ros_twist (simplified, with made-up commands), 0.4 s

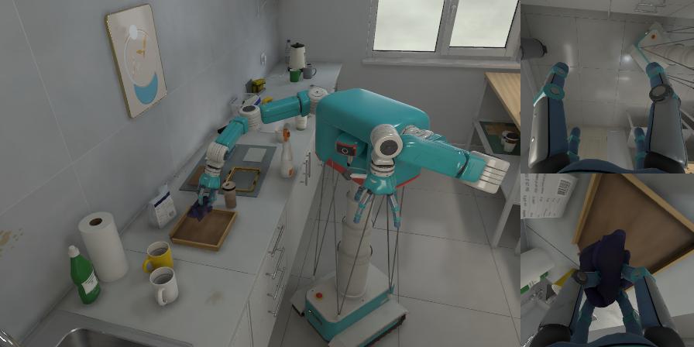R 673 -198 981, 41 5 -91, -46 87 -16, 9, tips 0 -9 122, 15 0 121, 0 14 124, -12 0 122. L 399 417 1205, 0 0 -100, 0 -100 0, 126, tips 0 73 123, 73 0 123, 0 -73 123, -73 0 123. Base. Camera 1083 966 1852, -43 -74 -53, -85 53 -5

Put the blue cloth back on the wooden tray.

right_twist: {linear: {x: 0.004, y: 0.006, z: -0.179}, angular: {x: -0.01, y: 0.00, z: 0.01}}
right_gripper: {position: 0.000}
right_thumb: {thumb_x: 0.000, thumb_y: 0.000, thumb_z: 0.000}
right_index: {index_x: 0.000, index_y: 0.000, index_z: 0.000}
right_middle: {middle_x: 0.000, middle_y: 0.000, middle_z: 0.000}
right_ring: {ring_x: 0.000, ring_y: 0.000, ring_z: 0.000}
left_twist: {linear: {x: 0.000, y: 0.000, z: 0.000}, angular: {x: 0.00, y: 0.00, z: 0.00}}
left_gripper: {position: 0.126}
left_thumb: {thumb_x: 0.000, thumb_y: 0.000, thumb_z: 0.000}
left_index: {index_x: 0.000, index_y: 0.000, index_z: 0.000}
left_middle: {middle_x: 0.000, middle_y: 0.000, middle_z: 0.000}
left_ring: {ring_x: 0.000, ring_y: 0.000, ring_z: 0.000}
cmd_vel: {linear: {x: 0.000, y: 0.000}, angular: {z: 0.000}}
